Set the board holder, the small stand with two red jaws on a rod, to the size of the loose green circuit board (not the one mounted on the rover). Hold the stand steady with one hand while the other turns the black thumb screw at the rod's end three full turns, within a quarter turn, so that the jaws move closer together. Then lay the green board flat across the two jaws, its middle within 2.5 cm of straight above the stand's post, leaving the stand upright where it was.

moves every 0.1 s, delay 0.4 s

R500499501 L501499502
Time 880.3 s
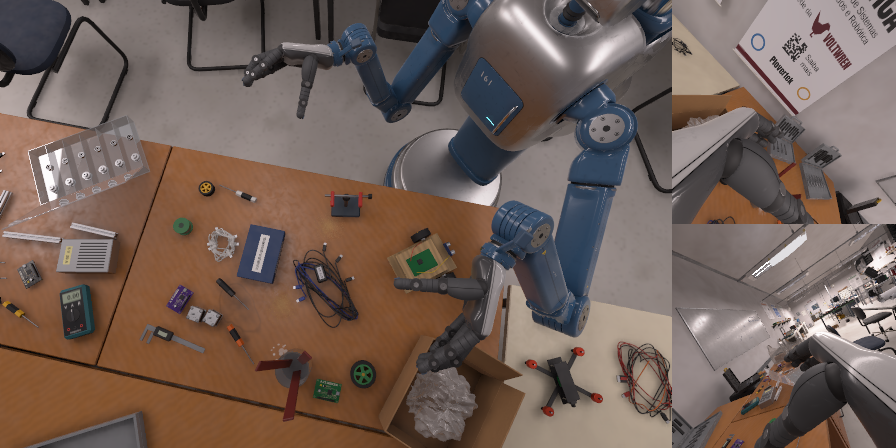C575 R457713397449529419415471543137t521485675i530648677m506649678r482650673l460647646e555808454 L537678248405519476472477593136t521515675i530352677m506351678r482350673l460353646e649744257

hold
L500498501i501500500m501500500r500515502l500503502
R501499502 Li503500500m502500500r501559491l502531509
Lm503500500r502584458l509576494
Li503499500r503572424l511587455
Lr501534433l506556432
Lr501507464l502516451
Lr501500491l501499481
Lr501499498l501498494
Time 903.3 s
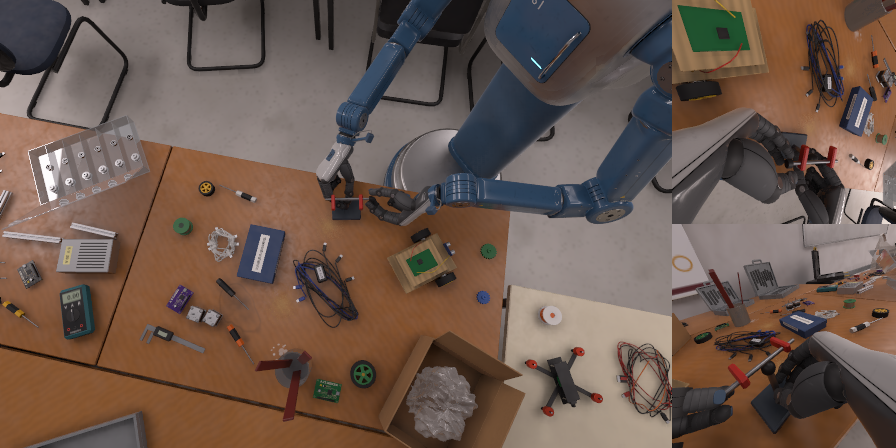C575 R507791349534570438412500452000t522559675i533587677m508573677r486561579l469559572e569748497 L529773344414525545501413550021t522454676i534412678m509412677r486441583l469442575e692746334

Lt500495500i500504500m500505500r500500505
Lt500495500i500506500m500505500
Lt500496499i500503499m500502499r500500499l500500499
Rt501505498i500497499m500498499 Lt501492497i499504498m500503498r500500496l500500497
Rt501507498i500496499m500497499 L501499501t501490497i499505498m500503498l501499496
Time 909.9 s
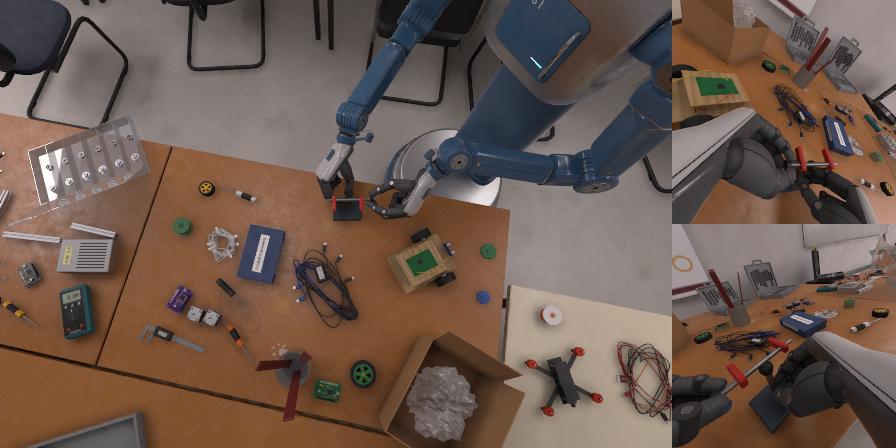C575 R507791349534570438412500452000t522560675i533584677m509573677r486561580l469559572e569748497 L530773344414550509499480598009t522448676i534416678m509419677r486442581l469441574e691750356

L499502507458500500500t501490497
Rt500503499 L499503505460501500500t501490497i499507498
L500503504465501500500t501491497m500503498
L500502502473501500500t500494498i499504498m500502499
L500501501483501501500t500498500i500501500m500501500
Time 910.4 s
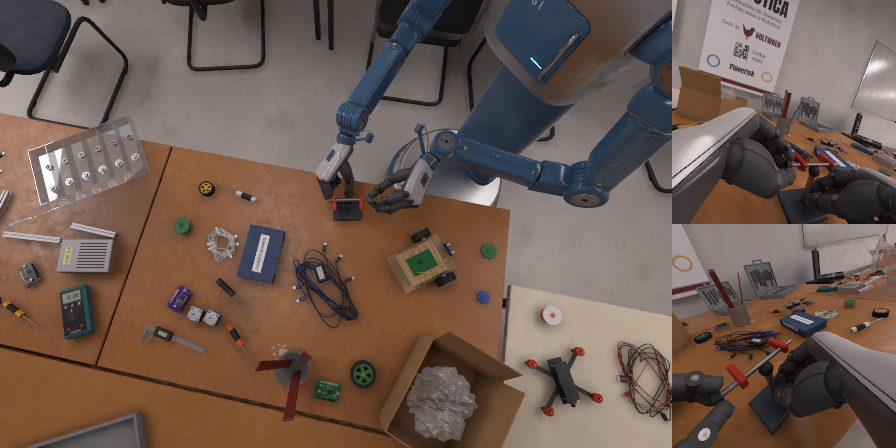C575 R507791349534570438412500452000t522560675i533584677m509573677r486561580l469559572e569748497 L530774344414544473499550587009t521448676i534417678m509420677r486439579l469440572e683751347

L500500501496501501500t501500500i500499500m500499500
Rt500504499i500499500 L500498500513501500500t501500500m500499500
L500496498529500500500t500501500i500499500m500499500
Rm500497499 L501495496539500501500i500499500m500499500
Rt500505499i500498500 L502495497543500501500t500504500i500496500m500496500e519499512
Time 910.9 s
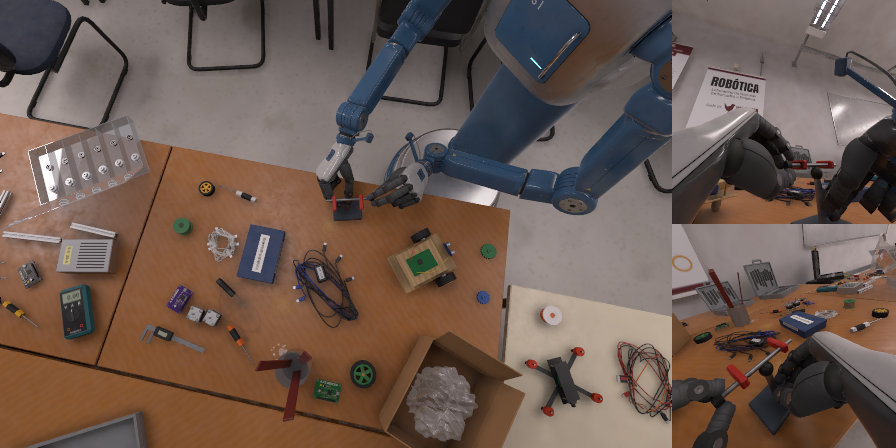C575 R507791349534570438412500452000t522560675i533584677m509573677r486561580l469559572e569748497 L530774345414526456499586552011t521450676i534416678m508419677r486439579l469440572e677751342

Rt500505498 L502496497542500500500t500507500i500494500m500493501r500502505l501502505e520499522
Rm500496498 L502496496538500500500t500506500i500496500l500502505e521500537
Rt500506498i500497499 L503497495536500500500t500503500r500503510l501503508e516499529
Rm500495498 L503497496535500500500m501498500r500501506l500501505e508499508
L502498496533500500500r500500505l500500504e503499499
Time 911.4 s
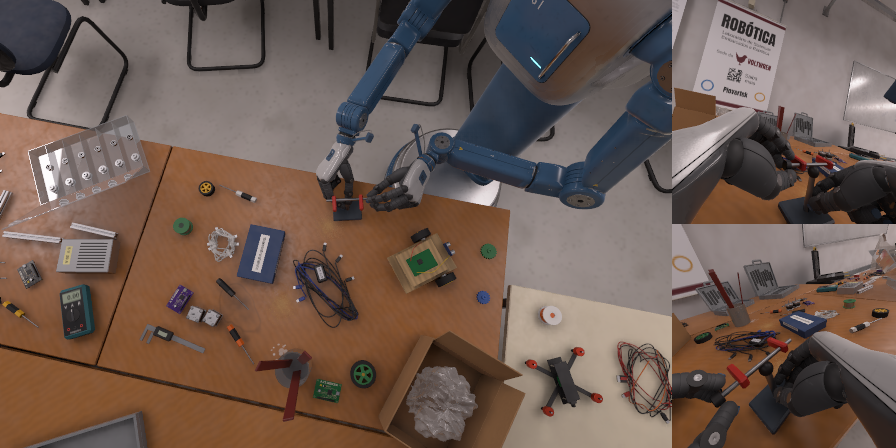C575 R507791349534570438412500452000t522561675i533584677m509573677r486561580l469559572e569747497 L529774345413545479499539592017t521453676i534413678m508416677r486439579l469440572e686750350

Rt500503499i499499500m499497499 L502500495533500500500r500500503l500500502e501500496
L502499496533500500500r500500503l501500502e500499487
Rt500504498m499496498 L502499496533501500500l501500502e499498476
Rt500505498i500498499 L502501496533501500500r500501502l501500502e499497470
Rt500506498 L502502496532501500500l500501502e499496468
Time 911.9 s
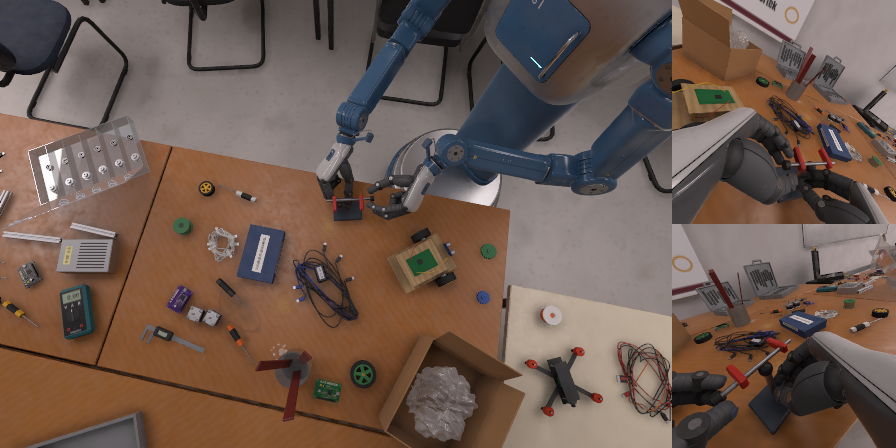C575 R507791349534570438412500452000t522561675i534582677m509573678r486561580l469559572e569748497 L529774344413548512499473596025t521457676i534410678m509410678r486441590l469443581e692750356

Rm500496498 L502501496529502500500t500498500i500504500m500502500r500501501
L501500497520502500500t500495500i500506500m500505500
L501499498510501499500i500506499
Rt500506498m500495498 L501499500503501499500t500496500i500505499m500505500l501500500
Lt500496500m500504500
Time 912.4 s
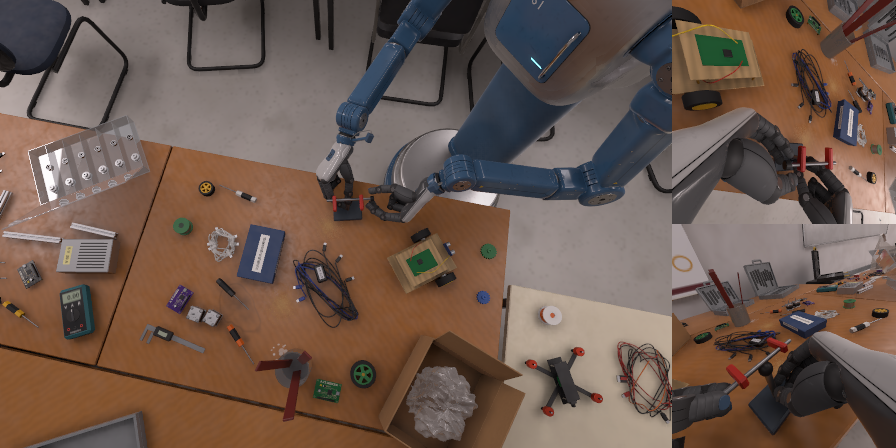C575 R507791349534570438412500452000t522562675i533582677m508572677r486561580l469559572e569748497 L529774343412530537499422562025t521457676i534410678m509410678r486443593l469444584e693748344

Rt500507498 Lt500501500i499500500m499500500
Ri500498500 Lt501496499i499502500m499501499r500500499l500500499
Lt501491497i499505499m499504498r500500496l500500496
Rt500508497i500497499m499494497 Lt501488497i499506498m500505498l501499496
Ri499497499 L502500501t501492497m500504498r500500496l501499496
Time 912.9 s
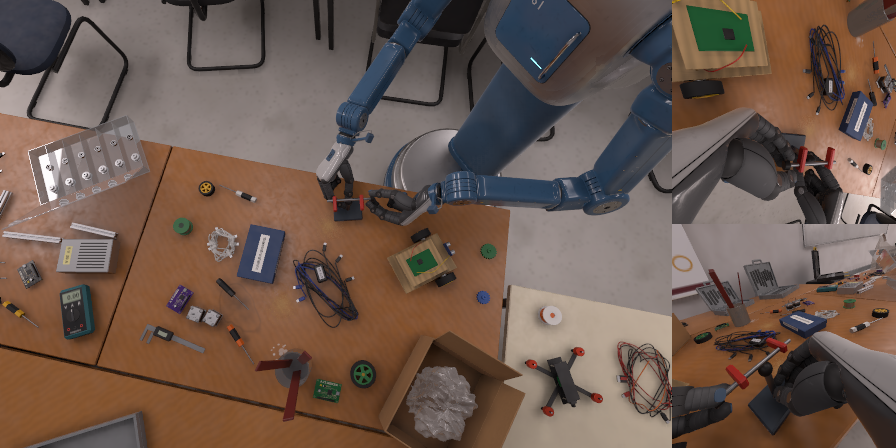C575 R507791349534570438412500452000t523562675i533582677m509572678r486561580l469559572e569748497 L529773343413525542499413550012t521451676i534417678m509417678r486443593l470444584e692748341

Rt500509497 Lr500500496l501499496
Lt501491497i499506498m500505498r500500496
Lt501490497r500499496l500499497
Rm500493497 Lt501489497r500499496l500499497
Rt500509497 Lt501488497r500499496l500499497
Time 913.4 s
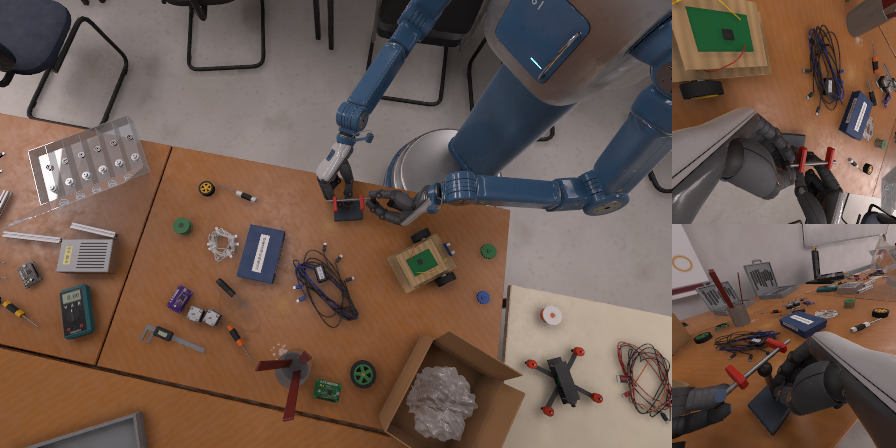C575 R507791349534570438412500452000t523563675i533581677m509572678r486561580l469559572e569748497 L530773343413525542499414550009t522449676i534418678m509418677r486443589l470444580e692748341

Ri500498499 L503499502492498500500r499499496l500499497
Rt500510496i500497499 L504499504481495499500i499506498
L504498506473494499500t501486496i498507498m500506498r499498498l500499498e497507549
Rt499505498i500500501m499496497 L502497505469496498500e496505548
Rt499506498i500499500m499495497 L500498505467498498500i498508498r500498499e495503533
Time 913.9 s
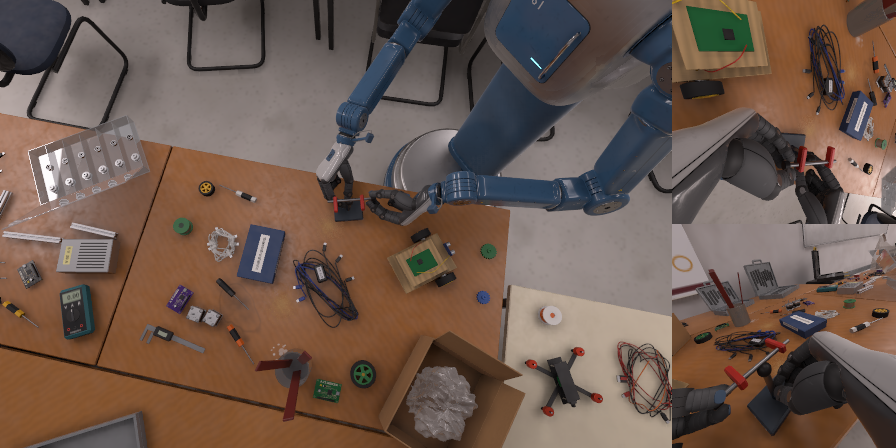C575 R507791349534570438412500452000t523563675i533580677m509572678r486561580l469559572e569748497 L530773343413526541499414552009t522449676i534419677m509419677r486442582l470442575e693748343

Rt499508497m499494497 L500499505466498498500r500498499e494502504
Rt500510496i499498499m499493497 L500499505466498498500e491502483
Rt500512496i499497499 L500500505465499498500t500489497i499507497m499505498e489502489
Rt500512495m499493496 L500500505464499498500t500491497m500504498e490502502
Rt500510496i500498499r500501499l500500499 L500501506463499498500t500492498i499505498m500503499e489502504
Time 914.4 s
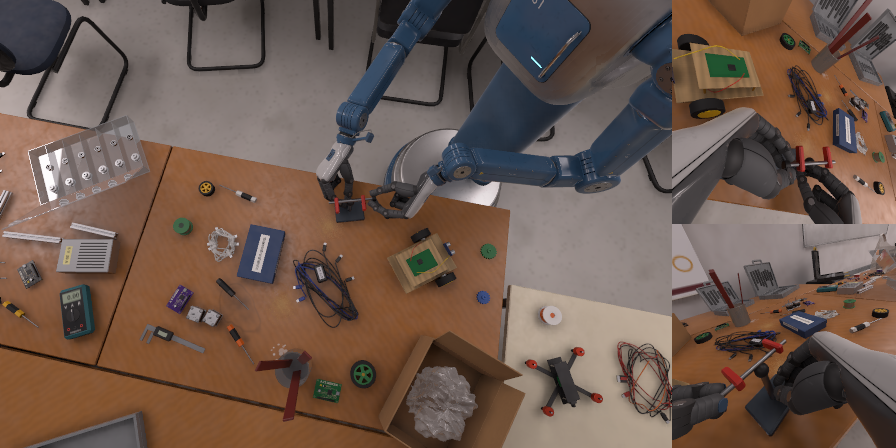C575 R507791349534570438412500452000t523563675i533580677m509573677r486561580l469559572e569748497 L531773344412545518494454588008t522448676i534418678m509419677r486440580l469441572e692750358

Rt499502499i501501500m500497498r500501497l500501497 L500501506460499498500e486502499
Rt499497501i501504501m501500500r500501498l500501499 L500502506458500498500e483503494
Rr500499502l501499503 L500503506458500498500e481503489
Rt499498500m500499500r500498505l502498505 L500503505460500498500
Rr500498506l502498505 L499503503466500499500t500493498
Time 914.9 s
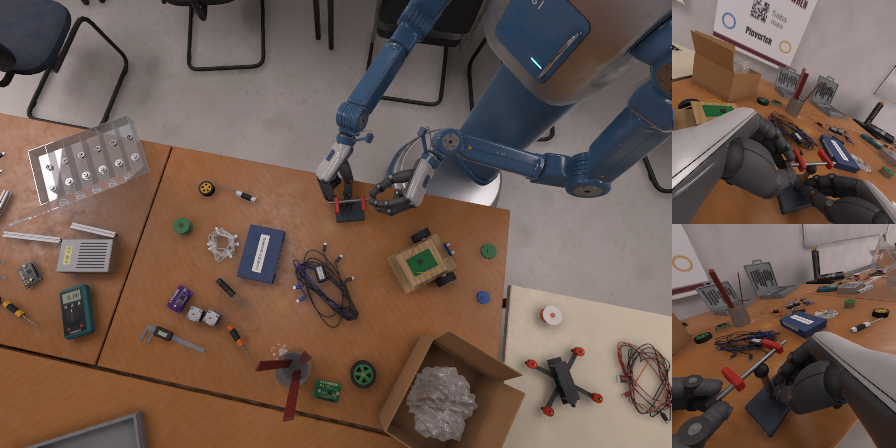C575 R507791349534570438412500452000t523564675i533579676m508572677r486561579l468559572e569747497 L531774345415550483493521597008t522448676i534418678m509419677r486439579l469441572e686751355

Rl501499504 L499502502474501499500t500496499i499503499m500502499
Rr500499503 L500501501484501499500t500499500i500501500m500501500
L500499500498501500500t500501500i500499500m500499500
Rt498495501i500501500m500501500r500498509l501498508 L500497499516501502500
Rt498499501i500498500 L501496498531500503500t500501500i500498500m500498500
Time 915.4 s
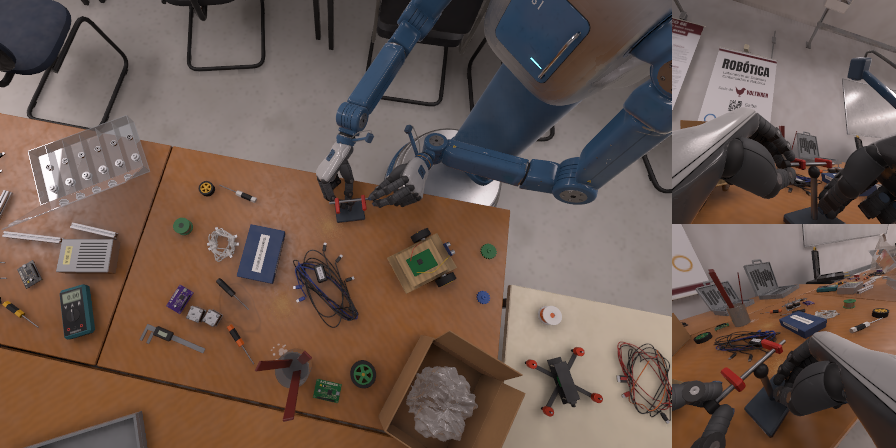C575 R507791349534570438412500452000t523561675i534583677m509572678r486560583l469558575e569748497 L531774345417530453496581559008t522448676i534418678m509419677r486439579l469441572e678752349

Ri500497500 L502495497540500503500
Rt499502501 L502495496545500503500t501504500i500496500m500496500
Ri500496500 L502495496543500503500t500506500i500495500m500494500r500500504l500501502
L503496496540500503500r500501506l501503508
Ri500496501 L503497496538500503500r500505507l501502506
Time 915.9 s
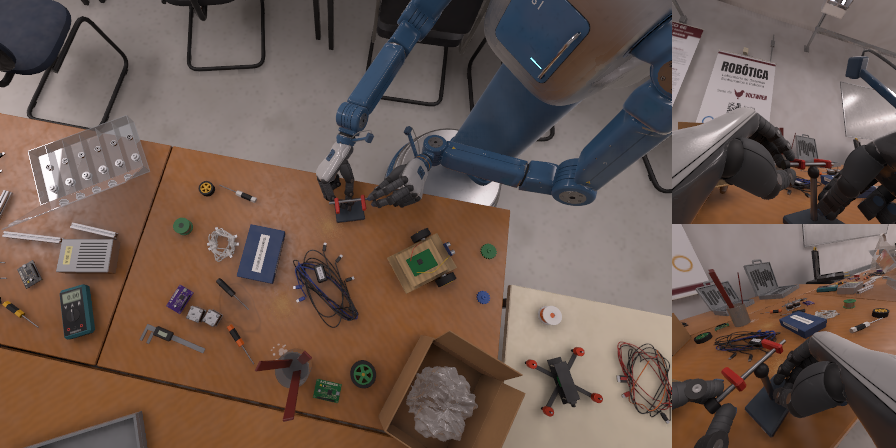C575 R507791349534570438412500452000t522558676i534583678m509573678r486557593l470556584e569748497 L530774345416538461495565576012t521450676i534416678m509417678r486439579l469441572e682751353

Ri500496501 L502497496534500502500r500503508l502503506
Ri500495500 L502497497521500501500t500501500i499499500r500500505l501502504
Rt500504498i500498498m500498499 L502498499r500499505l501502504
Rt500508497i499498498m500496498r500500498l500500498 Lr500500503
Rt500505498i499500499m500498499r500500496l500500496 L501499500500500500500l500499502
